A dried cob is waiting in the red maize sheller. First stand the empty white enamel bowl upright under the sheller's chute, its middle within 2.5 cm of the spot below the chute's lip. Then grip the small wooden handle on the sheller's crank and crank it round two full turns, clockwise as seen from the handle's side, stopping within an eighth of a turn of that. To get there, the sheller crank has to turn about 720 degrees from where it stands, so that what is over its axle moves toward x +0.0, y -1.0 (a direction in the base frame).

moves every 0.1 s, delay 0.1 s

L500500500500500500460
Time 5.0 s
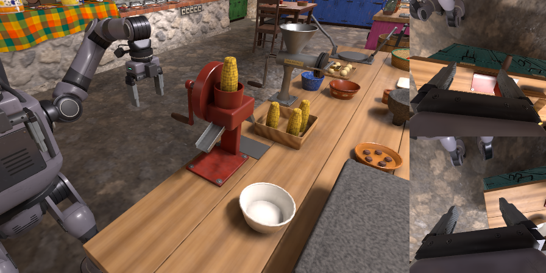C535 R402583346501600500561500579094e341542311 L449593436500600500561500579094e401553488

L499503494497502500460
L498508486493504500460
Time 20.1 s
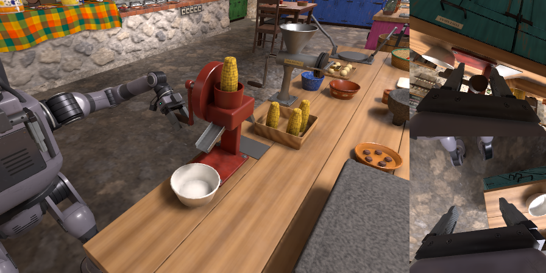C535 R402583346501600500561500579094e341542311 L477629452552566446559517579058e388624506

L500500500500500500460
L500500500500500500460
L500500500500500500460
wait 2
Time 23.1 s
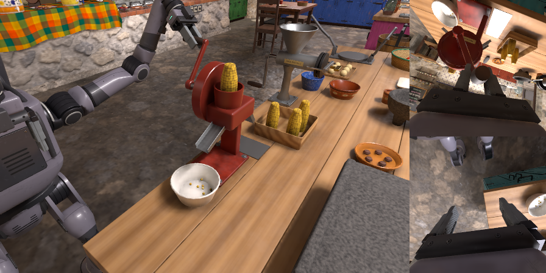C535 R402582347500600499561500579094e341542311 L487556468553566447559516579033e427584489

L464495450
L465503451
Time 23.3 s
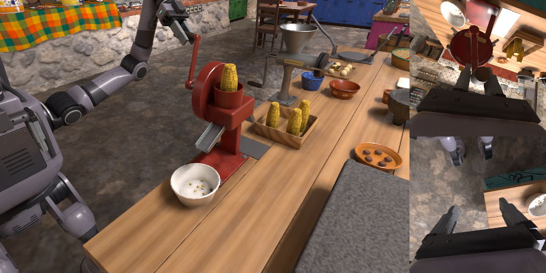C535 R402583347501600499561500579094e341542311 L478552456553566447559516579032e428585489

L465507451
L466511452
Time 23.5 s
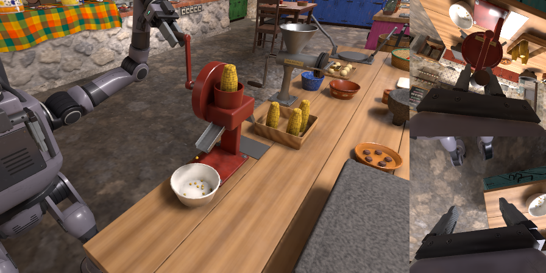C535 R402583347501600499561500579094e341542311 L472554448553566447559516579031e427587490

L467515453
L470522456
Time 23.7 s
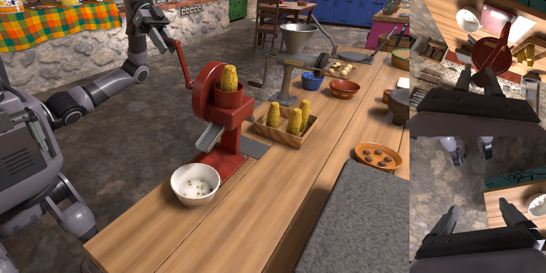C535 R402583347500600499561500579094e341542311 L464558438553566447559516579031e427589491

L473531460
L478540467
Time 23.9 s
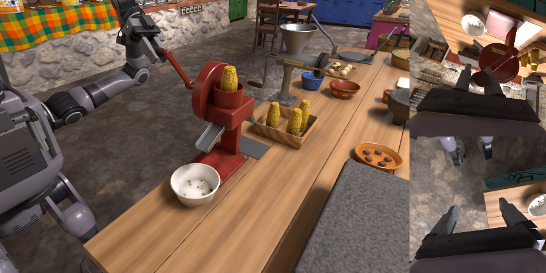C535 R402582347500600499561500579094e341542311 L459566431553566446560516579031e426593493

L485547475
L490553483499499501500e484536511
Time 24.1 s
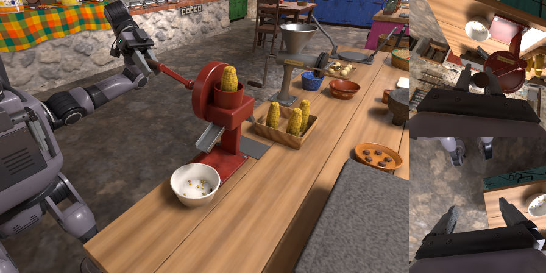C535 R402582347501600499561500579094e341542311 L456572427553566446560516579031e423599495

L495558489
L500559497
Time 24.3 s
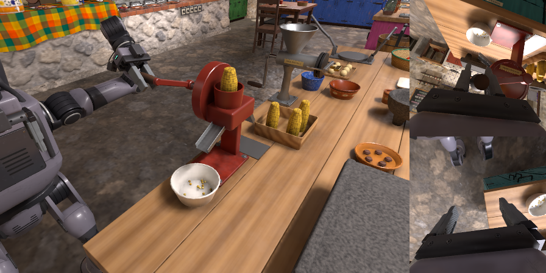C535 R401582346501600500561500579094e341542311 L454583424554565446560516579032e420607498

L505561503e469544510
L511558511e465544507
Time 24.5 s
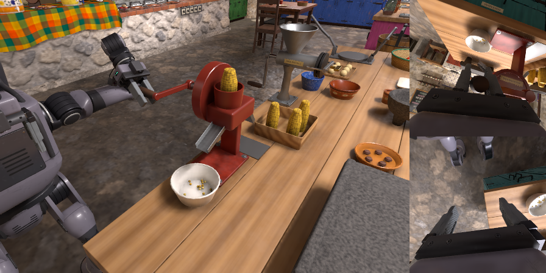C535 R401582346501600500561500579094e341542311 L453595423553565446560516578032e413616500

L516556518e460542505
L522551526e460537502
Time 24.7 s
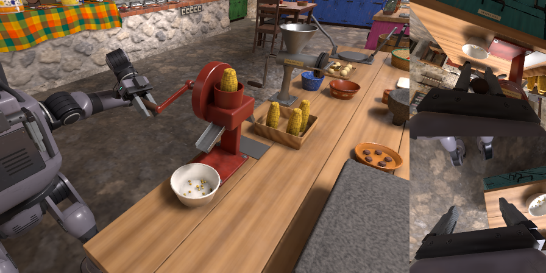C535 R401583346501600500561500579094e341542311 L455607425553565446561515578032e405625501

L527545533e464530499
L532536539e472521497
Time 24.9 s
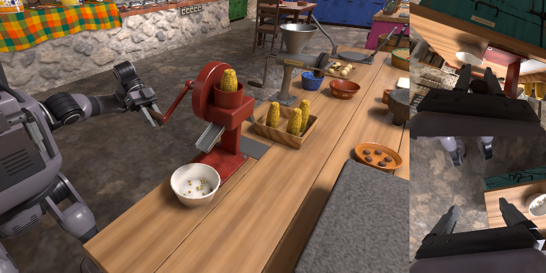C535 R401583346501600500561500579094e341542311 L460620431553566446561515578032e397632501

L535527543e482513497
L537516546499499501500e494504499
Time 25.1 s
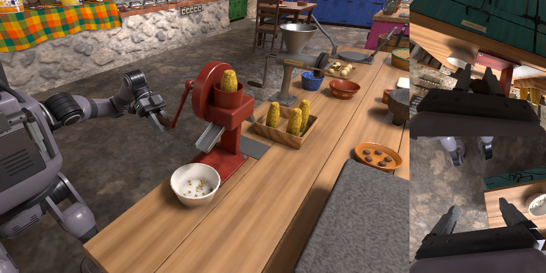C535 R402582346501600500561500579094e341542311 L465625437552566446560516578032e392636500

L537507547e506497500
L533499541e510494501
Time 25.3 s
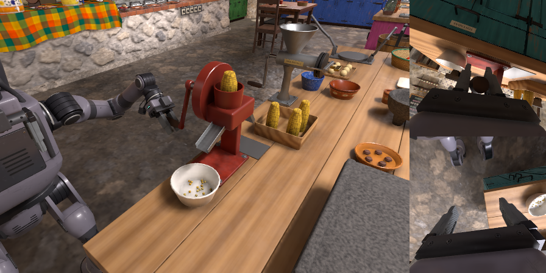C535 R402583346501600500561500579094e341542311 L474628449551567446560517578032e393635500

L526495533e511493501
L516495521
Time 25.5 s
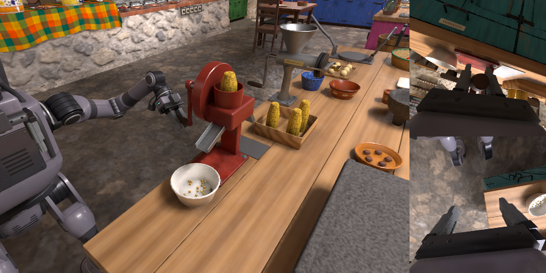C535 R402582346501600500561500579094e341542311 L478628454551567446560517578031e395634500

L508497510
hold
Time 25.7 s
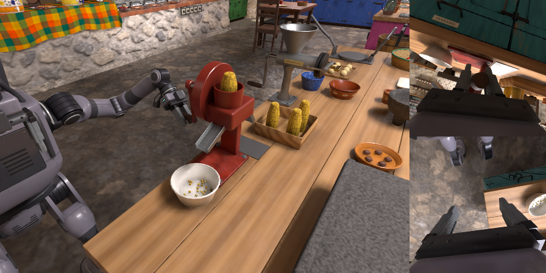C535 R402583346501600500561500579094e341542311 L480627457552566446560516578031e395634500

hold
hold
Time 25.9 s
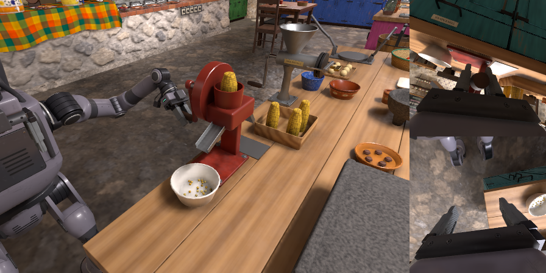C535 R402583346501600500561500579094e341542311 L480627457552566446560516578031e395634500

hold
hold
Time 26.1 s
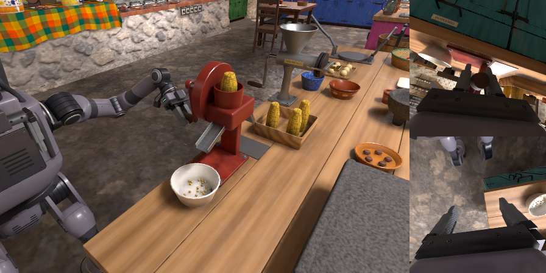C535 R402583346501600500561500579094e341542311 L480627457552566446560516578031e395634500

L512497515
L521494527
